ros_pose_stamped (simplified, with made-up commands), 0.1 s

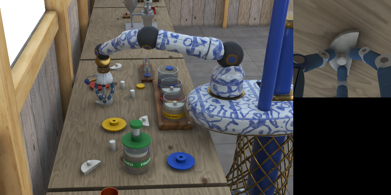R 598 -253 811, 0 0 -100, 1 -100 0, 27, tips 0 -21 146, 19 11 147, -19 11 146. Base. Camera 472 1508 1749, -4 -88 -47, -100 5 0
pose: {position: {x: 0.5979, y: -0.2531, z: 0.8111}, orientation: {x: 1.000, y: 0.004, z: 0.001, w: 0.002}}
gripper: {position: 0.0267}
thumb: {thumb_x: 0.0000, thumb_y: -0.0208, thumb_z: 0.1464}
index: {index_x: 0.0188, index_y: 0.0108, index_z: 0.1465}
middle: {middle_x: -0.0186, middle_y: 0.0110, middle_z: 0.1463}
base: {forward: 0.0000, left: 0.0000, turn_left: 0.000}

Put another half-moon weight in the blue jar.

pose: {position: {x: 0.5981, y: -0.2535, z: 0.8104}, orientation: {x: 1.000, y: 0.004, z: 0.001, w: 0.002}}
gripper: {position: 0.0198}
thumb: {thumb_x: 0.0000, thumb_y: -0.0158, thumb_z: 0.1464}
index: {index_x: 0.0148, index_y: 0.0088, index_z: 0.1465}
middle: {middle_x: -0.0146, middle_y: 0.0090, middle_z: 0.1462}
base: {forward: 0.0000, left: -0.0001, turn_left: 0.000}
